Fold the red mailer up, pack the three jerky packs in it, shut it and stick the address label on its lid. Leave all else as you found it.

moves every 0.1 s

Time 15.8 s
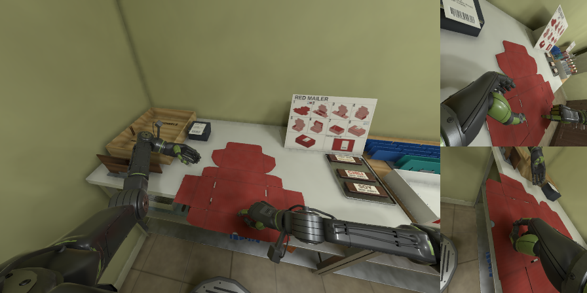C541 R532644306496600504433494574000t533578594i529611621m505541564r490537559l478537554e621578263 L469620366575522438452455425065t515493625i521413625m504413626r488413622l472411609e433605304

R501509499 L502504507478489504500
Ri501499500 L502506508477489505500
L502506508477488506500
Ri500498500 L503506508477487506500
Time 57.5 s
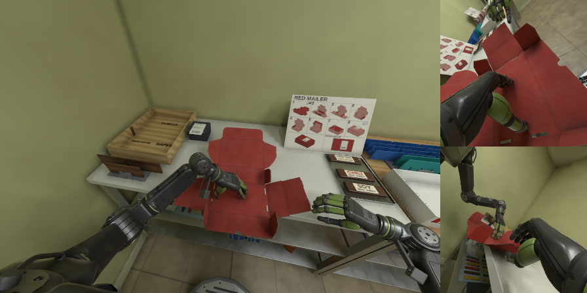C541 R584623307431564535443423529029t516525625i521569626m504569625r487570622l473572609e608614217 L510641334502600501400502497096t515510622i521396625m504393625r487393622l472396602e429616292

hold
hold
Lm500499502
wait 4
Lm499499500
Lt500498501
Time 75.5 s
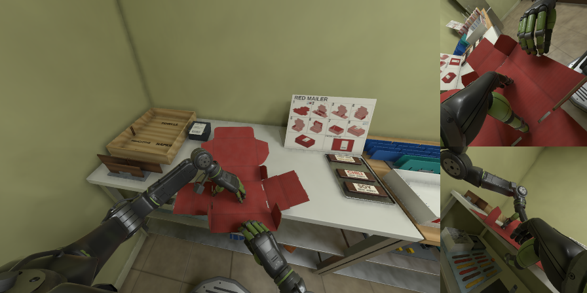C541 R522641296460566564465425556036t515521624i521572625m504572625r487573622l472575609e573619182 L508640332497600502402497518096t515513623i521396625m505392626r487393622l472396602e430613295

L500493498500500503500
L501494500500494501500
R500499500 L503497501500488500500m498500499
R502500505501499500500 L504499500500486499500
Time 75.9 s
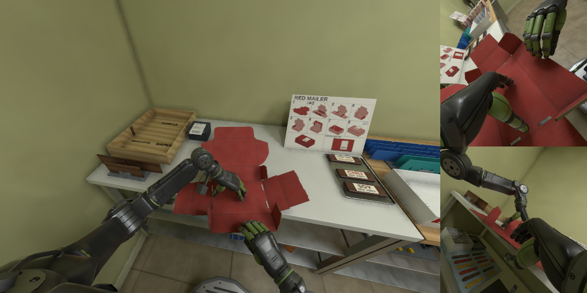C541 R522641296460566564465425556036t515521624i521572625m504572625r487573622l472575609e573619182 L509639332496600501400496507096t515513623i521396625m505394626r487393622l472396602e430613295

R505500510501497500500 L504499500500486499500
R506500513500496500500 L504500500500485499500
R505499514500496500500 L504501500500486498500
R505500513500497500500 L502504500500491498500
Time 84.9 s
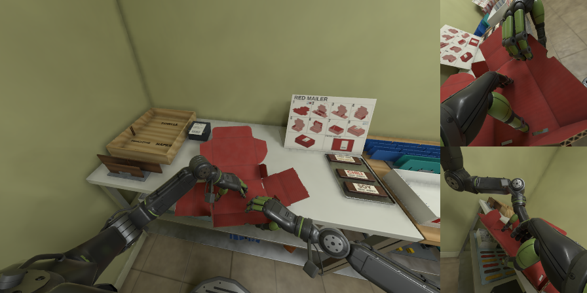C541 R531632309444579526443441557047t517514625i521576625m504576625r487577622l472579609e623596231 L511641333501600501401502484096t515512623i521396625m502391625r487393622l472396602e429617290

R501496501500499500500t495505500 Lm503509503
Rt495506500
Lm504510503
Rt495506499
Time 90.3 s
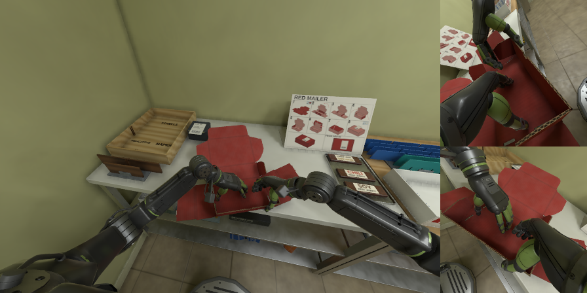C541 R540630325471595488466501594069t515505624i521589625m504589625r487589622l473590609e619589258 L511641333502600501401502485096t516508623i521396625m504394626r487393622l472396602e429617290

Lm501510502
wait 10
Lm501509502
hold
hold
hold
Rt501504500 Lm501509501
hold
hold
Rt501504500
R499499501499500499500t501497501i500507500m500507500r500507500l500507497 Lm501509502
R503500503498499493500t501484499i500517499m500518500r500515500l500511495
R506501504497498488500t500482498
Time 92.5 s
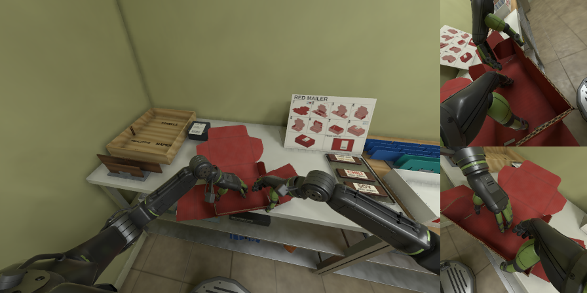C541 R541630326475596487465504594084t517498625i521598626m504597626r487596622l473595607e619588259 L511641333501600501401501485096t516508623i521396625m504394625r487393622l472396602e429617290

R504502504494499489500t499486497r500509499
R500503503492500494500t498493497r500505499l499507496
R498504502492499496500
R498504501492499496500t498502500 Lm501509503
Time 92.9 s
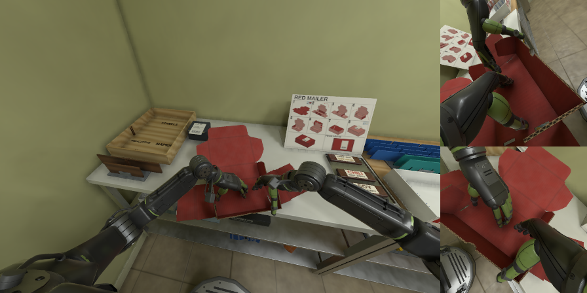C541 R543632326486596476465518592096t517481620i521606624m504606625r487606621l473601604e616587265 L511641333501600501401501485096t516508623i521396625m504393625r487393622l472396602e429617290

R498503500493500497500t500504501l499504498
R498503500493500497500t500507502
R498504500493500497500t500508502
R498504500493500498500t499509503 Lm501510502
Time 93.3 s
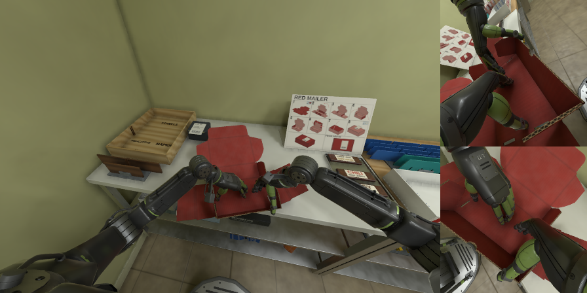C541 R542634326491593466466530589096t516484621i521606624m504607625r487607621l472604602e612587270 L511641333502600501401502485096t516508623i521396625m504393626r487393622l472396602e429617290

R498505500494500498500t499510503
R498505500495500498500t499511503
R498505498495500498500t499512503
R498507498494500498500t499513503i500498501m500497500r500497500l500498501
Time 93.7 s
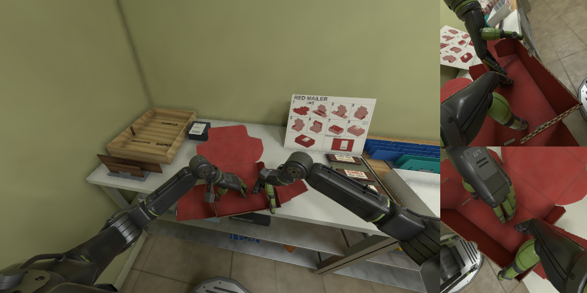C541 R542634326493591459467537587096t515486622i521606624m504607625r487607621l472605602e610586273 L511641333502600502401502485096t515508623i521396625m504393625r487393622l472396602e429617290

R498508500494500498500t499511503m500495501
R498508501494500498500t499511503i500496501m500493501r500495500l500497502
R498508500494500498500t500510504m500493502
R498508500494500498500i500496500m500497501r500493501l500498501
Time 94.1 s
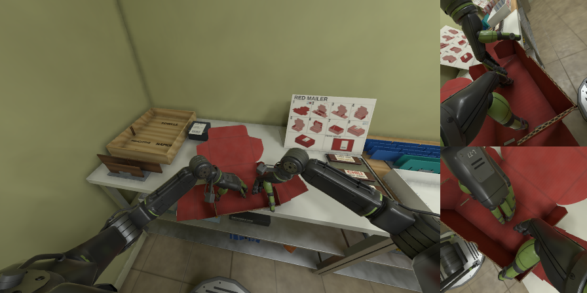C541 R542634327495589454468542585096t514485622i521601625m504602625r487603621l472602604e608586276 L511641333502600501401502485096t515508623i521396625m504393625r487393622l472396602e429617290

R497508500494500498500t501523505i500494502m500496501l500496502
R497509500494500499500t502536505i500488503m500494501
R498509501494500499500t503551502i499481503m500490501 Lm501510501
R498509501495500498500t502553499i499481502m500490501
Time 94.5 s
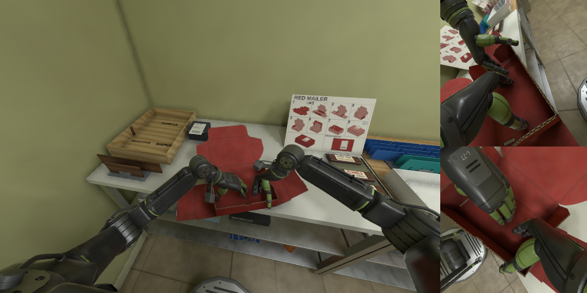C541 R541634328497586450469547583075t516502626i521588628m505595625r488596622l472598606e605586279 L511641333502600502401502485096t515508623i521396625m504393625r487393622l472396602e429617290

Rt501540495i500488500m500492500r500498500l500498501
R498509500498500500500t500529496i500496498m500497500r500497500l500497501 Lt501500500
Rt500516498i500505498m499502500
Rt499503500i500512499m499505500 Lm503509502
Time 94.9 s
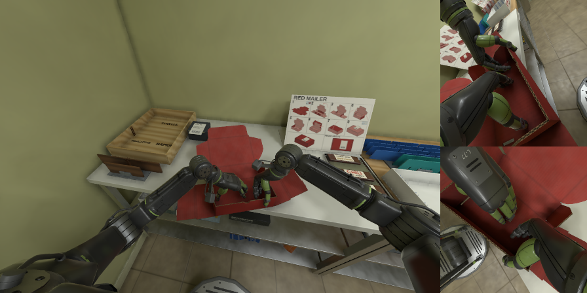C541 R541634328498586448469549582054t517515625i520578627m504589626r488594621l472595607e604586281 L511641333501600502401501485096t515508623i521396625m503394625r487393622l472396602e429617291

Rt498498501i501513500m500506500
Rt498497501i501511499m500505500
Rt499497500i500508499m500507500
Rt499499500i500505499
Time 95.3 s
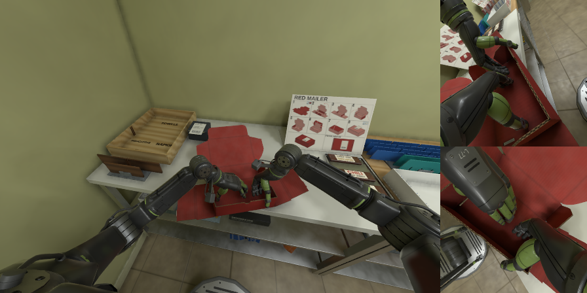C541 R541635328498585448470549582072t516504625i521592627m504590625r488590621l472595607e604586280 L511641333501600501401501485096t516508623i521396625m504394625r487393622l472396602e429617290

Rt499499500i500504499
Rt499500500i500505499 Lm502509503
Rt499500500m500508500
Rt499500500i500505499
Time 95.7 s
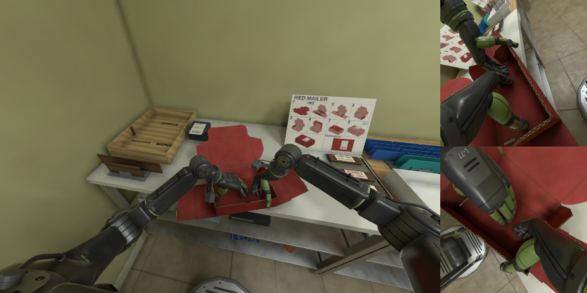C541 R541635328498586448470549582076t516500625i521592626m504590625r488590621l472595607e604586280 L511641333501600501401502485096t516508623i521396625m505394626r487393622l472396602e429617290

Rt499500500 Lm501509502
Ri500506499
Rt499501500m500509500
Rt499501500
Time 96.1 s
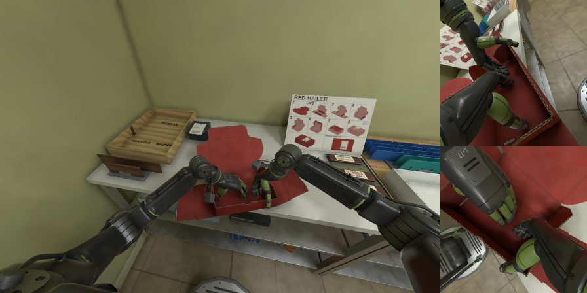C541 R541635328498586448470549582079t516498624i521593626m504590625r488590621l472595607e604586280 L511641333502600501401502485096t516508623i521396625m504394626r487393622l472396602e429617290

Lt499500500
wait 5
Lm501508501
hold
hold
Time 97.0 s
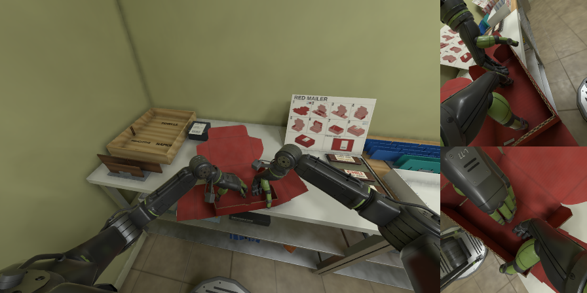C541 R541635328498586448469549582080t516497624i521593626m504591625r488590621l472595607e604586280 L511641333501600501401502485096t516508623i521396625m504394625r487393622l472396602e429617290

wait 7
Lm501508502
hold
hold
hold
hold
R500505500 L497505499
R500504500 L496503499499501502500
R499504498498502500500 L496503499499503502500
R498504497499504500500 L496503500499504502500t500503500m501508502
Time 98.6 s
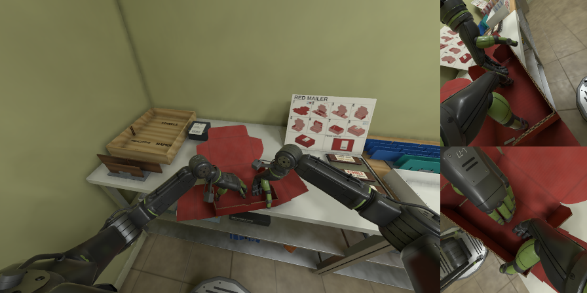C541 R541635328497585448471549582081t515497624i521594626m504592625r488591621l472595607e604586280 L511641333501600501401502487096t515508623i521396625m504395626r487393622l472396602e429617290

R497504495499506500500 L496503501499506502500t500504499
R496504493498507500500 L496503501499507502500t500504500m501507502
R495504492498507500500 L495503500499507502500
R495505491498506500500 L495503500499507502500m501506501
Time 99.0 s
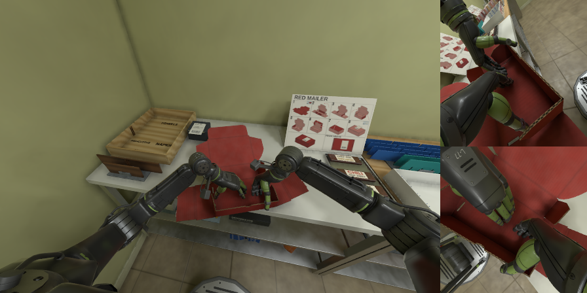C541 R540634326492586450479548585084t514497624i521598626m504595624r488594621l472595607e605586278 L510640333502600501400502496096t515512623i521396625m504395626r487393622l472396602e428616291

R495505491498506500500 L495504500499507503500
R496505492497505500500 L496504499500506503500
Lm501505500
L497504498499501502500m501504500
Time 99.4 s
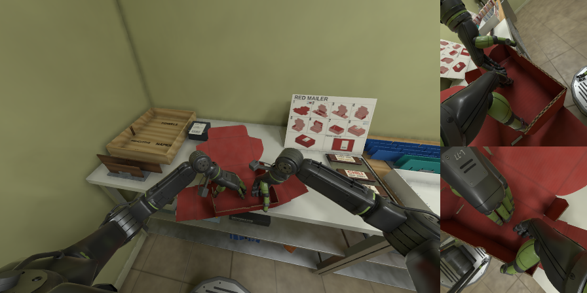C541 R539634325489586450484548586085t514497624i521598626m504596624r488594621l472595607e606587277 L509640334501600501400501502096t515512623i521396625m504395625r487393622l472396602e429615293

hold
Lm501503501
hold
hold
Lm502503501
hold
hold
Lm502503501
Lm502502501
hold
hold
hold
L499503498
Lm502502501
hold
Lm501501501
hold
hold
Lm501500501
hold
hold
hold
hold
Lm501499500
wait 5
Lm501499500
hold
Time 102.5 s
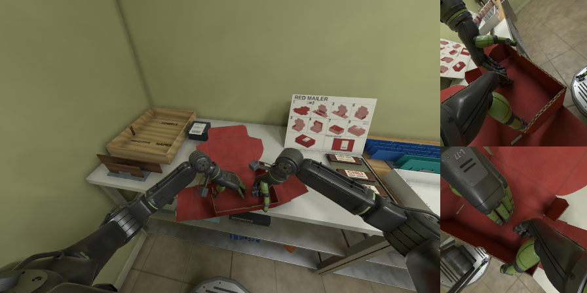C541 R539634325489586450484548586085t514497624i521598626m504596624r488594621l472595607e606587277 L509641334501600501400501502096t516512623i521396625m504394625r487393622l472396602e429615293

Lm501498500
L499503498
R498505497 L498503502499503502500
R497505500 L498503507499505502500
R496504505 L497503513500506502500m500499501
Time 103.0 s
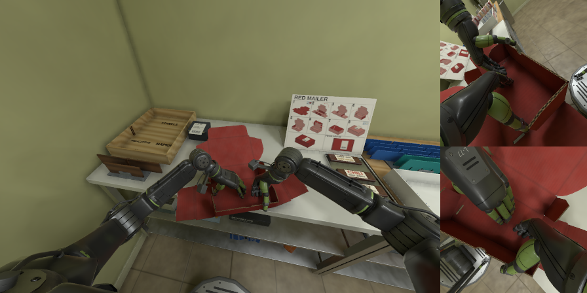C541 R539634326489586450484549586085t514496624i521597626m503594624r488593621l472595607e605587278 L509641336501600500400501506096t516512623i521396625m506393625r487393622l472396602e429614294

R495504508498500501500 L497503517500507502500
R495504510 L497503520500508502500
R496504509 L498503519500508502500m497501501
R497504508 L498503516500507502500
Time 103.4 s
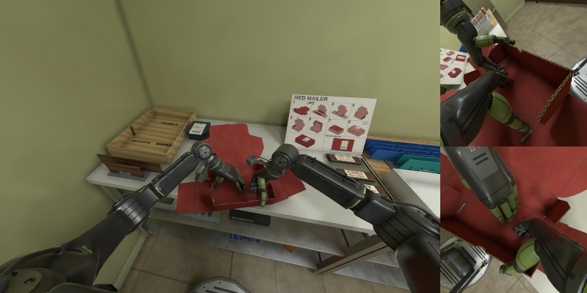C541 R538634330488585449484549586084t515496624i521597626m503594625r488593621l472595607e603587281 L508640344501600500402501518096t516512623i521396625m507391625r487393622l472396602e433610300

R497504506 L498503513500505502500m496502501
R498504503 L499503508500503501500m496503501
L499503503
Lm496504500
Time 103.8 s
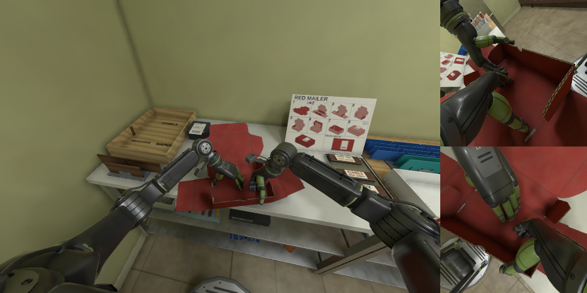C541 R537634332488585449484549586084t516496624i520597626m503593625r488592621l472595607e601587282 L508641347502600500402502522096t516512623i521396625m505392625r487393622l472396602e435608302

hold
Lm497504501
Lm498504501
Lm499505501
L498503501m499505501
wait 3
Lt499499500m499505502
hold
Lm500506502
hold
hold
Lt500501500
hold
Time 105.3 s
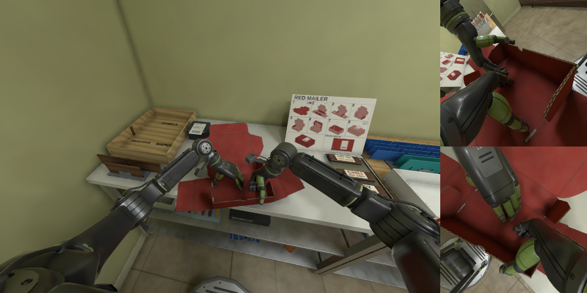C541 R537634332488585449484549586084t516496624i520597626m504593625r488592621l472595607e601587282 L508640347502600500402502522096t515512623i521396625m504393625r487393622l472396602e435608302

Lm499506501
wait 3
Lm499507501
L497503500
R500504499499498500500
R502505500499496500500
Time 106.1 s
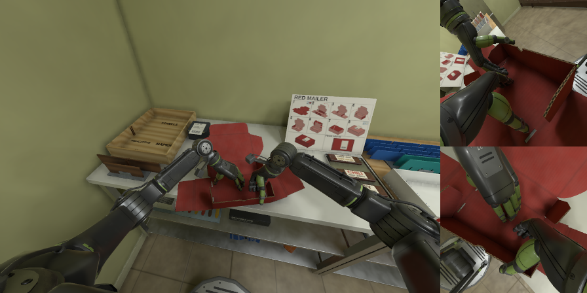C541 R537634332489586449484549586084t516496624i520597626m504593625r488592621l472595607e601587282 L508641347502600500402502522096t515513623i521396625m504394625r487393622l472396602e435608302

R503506501499495500500
R504507501500494500500
R504508501500495500500 L498494500t500484502i500511501m501513501r500510500l501507504
L501476498t500483501i500512500m501513500r500512500l501508504
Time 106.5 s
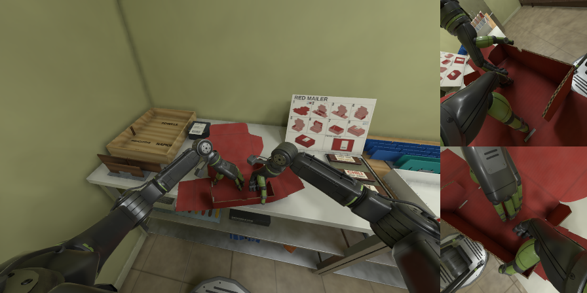C541 R538635333492586450477547585083t517495624i521596626m505592625r488591621l472595607e602586282 L508640347501600500402501521095t515509624i521399626m503399626r487396622l472397603e435608303

R503507500498499500500 L502463496500497501500t500486501i500512500m501511500r500511500
L498465492498490500500t500490500i500509500m500511500r500511500l500508503
L494471490496484498500t500494500i500505500m500512500r500511500l500510503
L492474489494480496500i500504500m500505500r500510500l500511502
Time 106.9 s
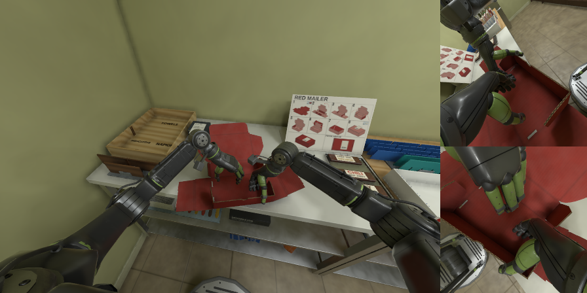C541 R538635333492586450476547585083t517495624i521595626m505592625r488591621l472595607e602586282 L508625343502600498400502508063t515492625i521413626m504415626r487412622l472409608e432606303

L492475491494478495500t500497500i500504500m500504500r500505500l500507501e488508488
R502507498 L493477493494477494500t500497500i500504500r500503500
L493478496495475493500t500495500i500502500m500502499
L493480498495475493500t501478497i500510499m500506498
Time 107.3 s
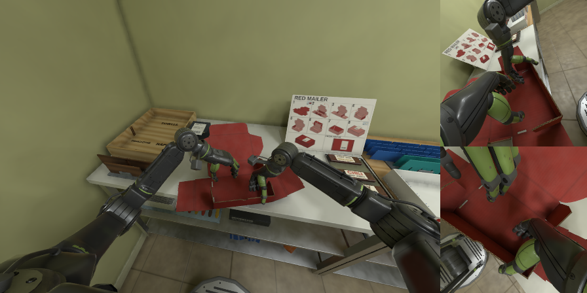C541 R539635333492586450476547585083t517495624i521595626m505592625r488591621l472595607e602586282 L505616340513599492404511472055t515488624i521417626m504419625r487418622l472416609e427610298

L493485501494478491500t500495500i500503500m500502500
L493493505492482488500t500505500i500499500m500498501
L493498507491485485500
L493499509491486484500m500498500
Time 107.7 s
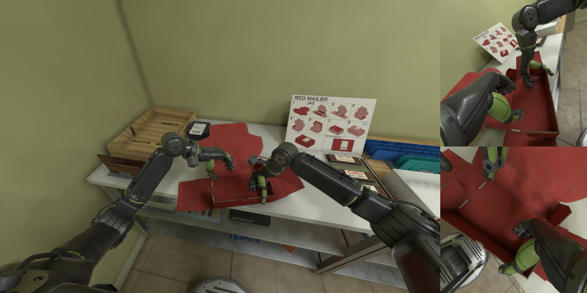C541 R539635333492586450476547585083t517495624i521595626m505592625r488591621l472595607e602586282 L502611342533593488420522445051t515485624i521419625m504419626r487418622l472416609e423614291

L493500510491486484500
L493501510491486483500
L493501511491486482500
L493501512491486482500
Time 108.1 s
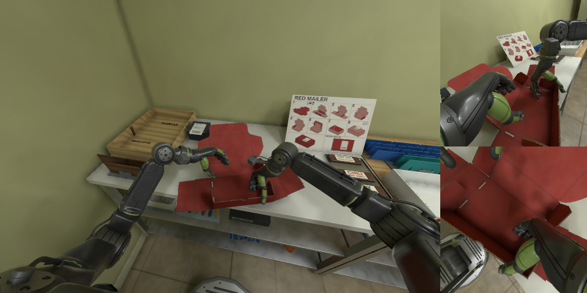C541 R539635333492586450476547585083t517495624i521595626m505592625r488591621l472595607e602586282 L500611346556582486437530428053t515487624i521419625m504419625r487418622l472416609e423620281

L493501512491486481500
L494501513490486480500
L494501514490487480500
L494502514491487480500e520513480
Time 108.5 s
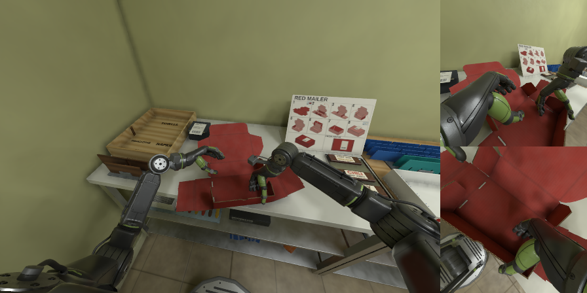C541 R539635333492586450476547585083t517495624i521595626m505592625r488591621l472595607e602586282 L498610352582556490467533412053t515487624i521419625m504419625r487418622l472416609e427626272

L495503514491487479500
L495503515491488478500e515509484
L495503517491488477500e509506488
L496503517491488477500e504504490
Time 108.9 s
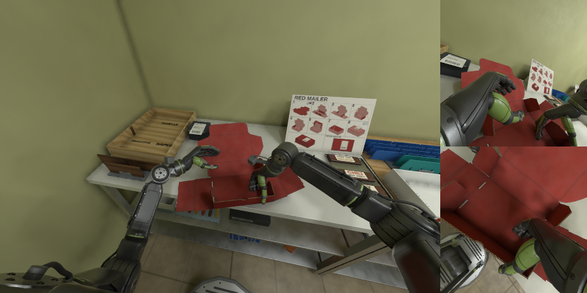C541 R539635333492586450476547585083t517495624i521595626m505592625r488591621l472595607e602586282 L496610360597525502495527404053t515487624i521419625m504419625r487418622l472416609e434630265

L497502514493491481500e501502493
L498501507496495490500e500500497
hold
hold
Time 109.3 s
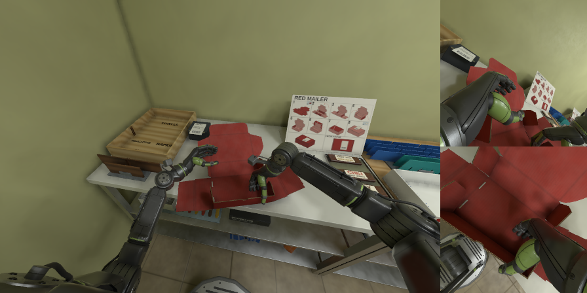C541 R539635333492586450476547585083t517495624i521595626m505592625r488591621l472595607e602586282 L495611364599507509508520402053t515487624i521419625m504419625r487418622l472416609e435631263

hold
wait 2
L502500500
L502500501
hold
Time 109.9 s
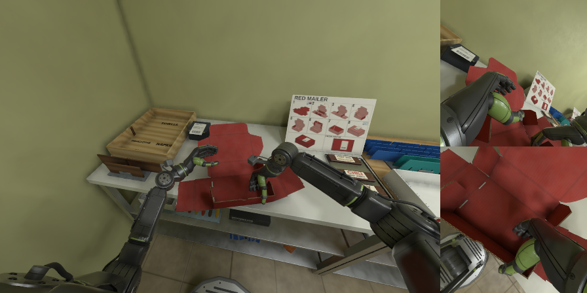C541 R539635333492586450476547585083t517495624i521595626m505592625r488591621l472595607e602586282 L495611364599508509507520402053t515487624i521419625m504419625r487418622l472416609e435631264

hold
hold
L501506500e495499500
L501513501e492499500
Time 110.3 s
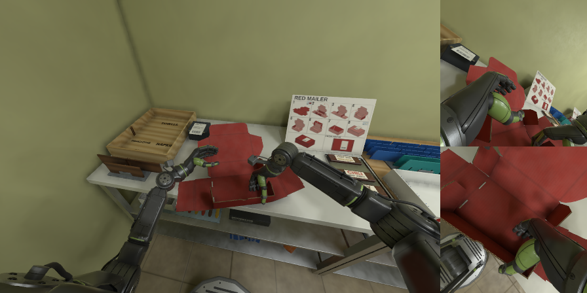C541 R539635333492586450476547585083t517495624i521595626m505592625r488591621l472595607e602586282 L495613364599508509507520402053t515487624i521419625m504419625r487418622l472416609e434631264

L501515501e498500499
L501513499501499500500e504502496
L502510492503499500500e504503489
L503508484504500501500e499503485
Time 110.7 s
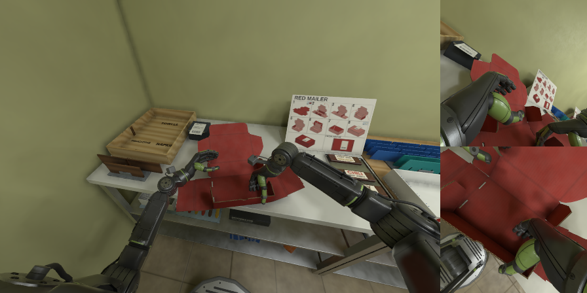C541 R539635333492586450476547585083t517495624i521595626m505592625r488591621l472595607e602586282 L496618362599508510508523403053t515487624i521419625m504419625r487418622l472416609e434631261

L503503481505501501500e493502484
L502498481505501500500e494502486
L501496482505502500500
L501497482504503500500
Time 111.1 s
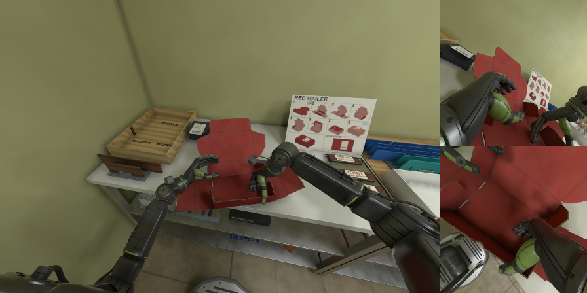C541 R539635333492586450476547585083t517495624i521595626m505592625r488591621l472595607e602586282 L496617354599508509506530405053t515487624i521419625m504419625r487418622l473416609e432632255

L501498483501503500500
L502499483499504501500
L501500483499505501500
L500500484498506501500
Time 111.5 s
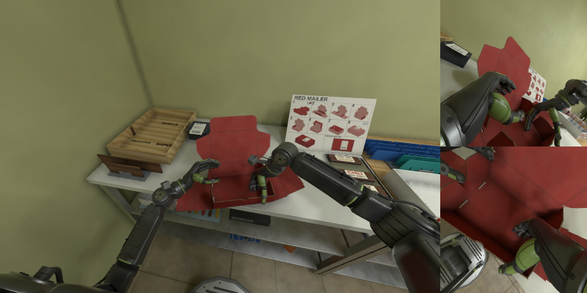C541 R539635333492586450476547585083t517495624i521595626m505592625r488591621l472595607e602586282 L497617346600509502499530405053t515487624i521419625m504419625r487418622l473415609e430632251

L500502484496506501500
L500503485495507501500
L499505486495508501500l499502500
L500506488496507501500l498502501
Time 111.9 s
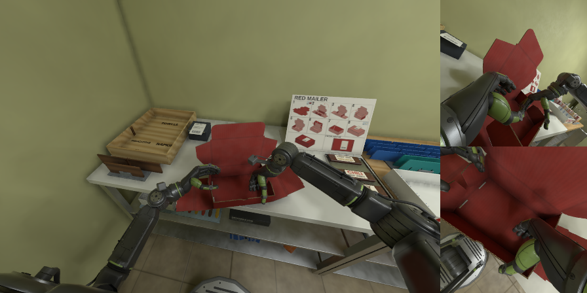C541 R539635333492586450476547585084t517495624i521596626m505592625r488591621l472595607e602586282 L496619339599511491489524404054t515487624i521419625m504419625r487418622l474416609e424630249

L501506492500505502500
L501506496505503503500l497501501
L501507498507502504500l496502500
L501508498508502505500
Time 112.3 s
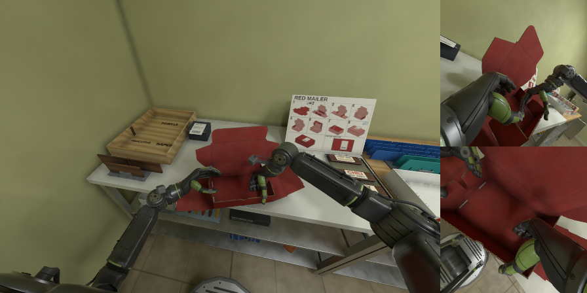C541 R539635333492586450476547585084t517495624i521596626m505592625r488591621l472595607e602586282 L496620337598516488483530406054t515487624i521419625m504419625r487418622l475415609e424630249

L501509498511501506500
L501510498511500505500l495502501
L501508499507500503500l495502501
Lt494505500
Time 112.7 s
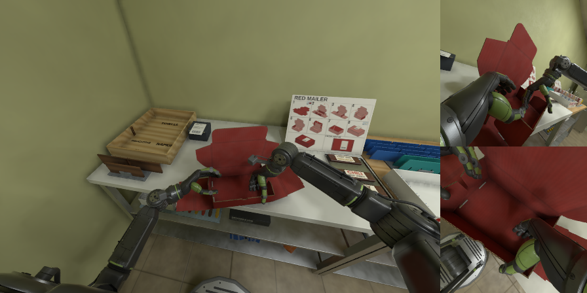C541 R539635333493586450476547585083t517496624i521596626m505592625r488592621l472595607e602586282 L496623337596525490480543412048t521482624i521419625m504419625r487418622l472416609e425631249

Lt492507500
Lt491508500l496502500
Lt492504500r500503500l498504500
L501506501t494498500i500503500m500502500l500503500
R502506499 L501506502t495492499i500505500m500503500
R502500497 Lt496491498i500507499m500504499l499501500
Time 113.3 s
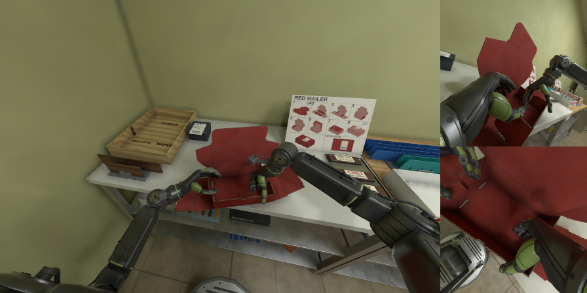C541 R539635333493586450476547585081t515498624i521596626m505592625r488592621l472595607e602586282 L497623337596525490479543412042t520478624i521421625m504420625r487421622l475418609e425631249

R502493495 L501504503t496497499
R502486494t500499500i500499500m499502500r500504500l500503499 Lt496503501i500502500m500502500
R501481495i500498500r500503500 Lt496506501i500499500
R501477495m500498500e506488501 Lt496506501i500498501m500500501
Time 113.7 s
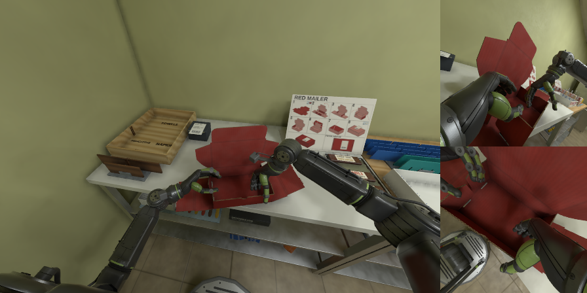C541 R539630331493586449476548584084t515498624i521597626m504597625r488596622l472597606e603584281 L496623337596526490480543412036t519475624i521425625m504423625r487421622l476418609e425631249

R502473495 Lt496506500m500499500
R503471495 Lt496506500i500498500
R504472496501499500500t500506500i500495500m500494500r500494500l500498501 Lt496507501
R510478497504493501500t500512500i500489500m500488500r500488500l500493503 L500504500499500500500
